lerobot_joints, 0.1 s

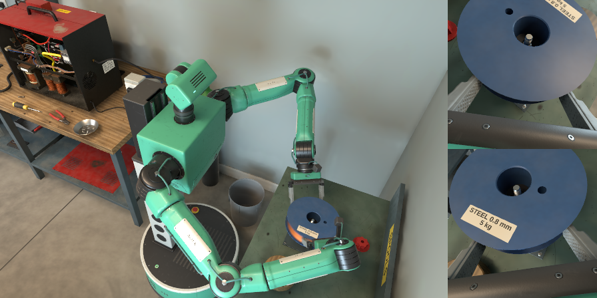R joints 69 23 -56 68 -75 99 -78, 656 -74 126, -38 57 -73, 84 55 -1, 110. L joints 100 47 -110 120 -107 35 25, 563 73 123, 35 -58 -74, -85 -53 2, 110. Torso joints 567. Base. Camera 623 -788 1204, -32 64 -70, 89 45 0
{"right_j1.pos": 68.6, "right_j2.pos": 22.8, "right_j3.pos": -56.1, "right_j4.pos": 68.3, "right_j5.pos": -75.0, "right_j6.pos": 98.9, "right_j7.pos": -77.7, "right_grip.pos": 100, "left_j1.pos": 100.2, "left_j2.pos": 46.9, "left_j3.pos": -109.9, "left_j4.pos": 120.5, "left_j5.pos": -106.6, "left_j6.pos": 34.9, "left_j7.pos": 24.9, "left_grip.pos": 100, "t1.pos": 567.0, "forward.pos": 0.0, "left.pos": 0.0, "turn_left.pos": 0.0}

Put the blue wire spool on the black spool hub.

{"right_j1.pos": 67.0, "right_j2.pos": 22.6, "right_j3.pos": -55.9, "right_j4.pos": 69.0, "right_j5.pos": -74.3, "right_j6.pos": 97.4, "right_j7.pos": -77.8, "right_grip.pos": 100, "left_j1.pos": 97.7, "left_j2.pos": 46.5, "left_j3.pos": -109.1, "left_j4.pos": 120.2, "left_j5.pos": -111.9, "left_j6.pos": 33.4, "left_j7.pos": 27.5, "left_grip.pos": 100, "t1.pos": 568.7, "forward.pos": 0.0, "left.pos": 0.1, "turn_left.pos": 0.0}
